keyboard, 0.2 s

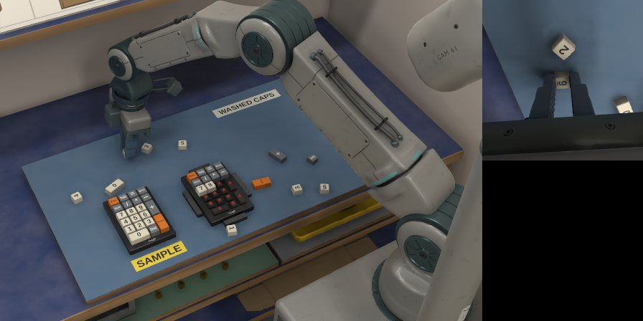R -198 1071 1071, -11 99 -5, 44 0 -90, 16. Camera 1104, 2 72 70, 100 -3 0

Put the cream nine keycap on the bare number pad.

> r9 w1 x16
